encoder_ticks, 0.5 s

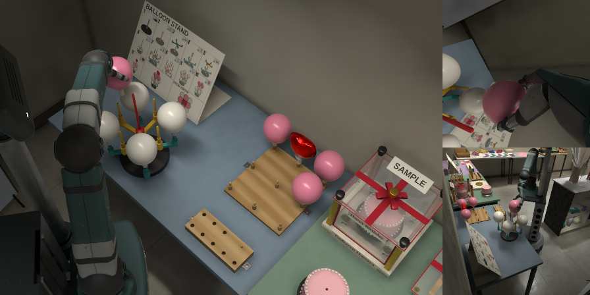R joints -85 20 92 18 -50, 138 644 404, 50 30 -81, -54 84 -1, 84, tips 15 -3 124, 21 98 126, 4 96 125. Torso joints 637. Base. Camera 243 -533 1597, 11 57 -82, 98 -18 1
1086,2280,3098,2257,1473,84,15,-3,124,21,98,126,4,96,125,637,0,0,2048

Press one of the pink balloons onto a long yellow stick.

1065,2303,3132,2206,1477,72,16,9,126,21,90,127,4,91,125,637,0,0,2048
